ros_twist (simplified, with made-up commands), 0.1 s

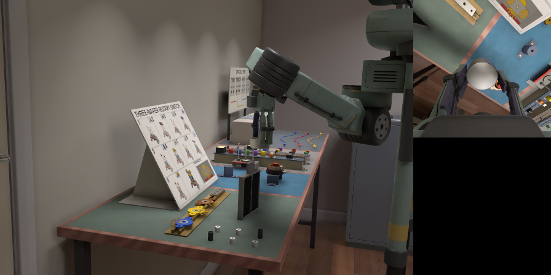R 547 -35 922, 0 1 -100, 75 -66 -1, 61. Base. Camera 35 1279 1141, 47 -87 -16, -88 -48 2

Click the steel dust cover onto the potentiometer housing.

twist: {linear: {x: -0.024, y: -0.232, z: -0.052}, angular: {x: 0.00, y: 0.00, z: 0.00}}
gripper: {position: 0.052}
cmd_vel: {linear: {x: 0.000, y: 0.000}, angular: {z: 0.00}}
